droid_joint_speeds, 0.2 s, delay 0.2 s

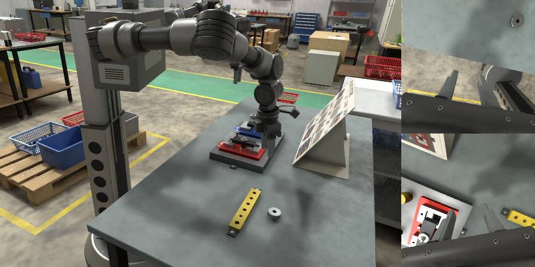R joints 101 24 -124 86 -57 7 -45, 606 -228 946, 11 4 -99, 31 -95 0, 52. L joints 117 57 -129 111 -70 8 -58, 459 431 1001, 0 0 -100, -31 -95 0, 40. Torso joints 791. Base. Camera 513 -1127 1422, -14 89 -44, 98 17 3

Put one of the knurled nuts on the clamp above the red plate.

[-0.17, 0.29, 0.11, -0.52, -0.24, 0.23, -1.30, 0.53, 0.00, 0.00, 0.00, -0.01, 0.00, 0.00, -0.01, 0.63, 0.001, 0.000, 0.000, 0.00]
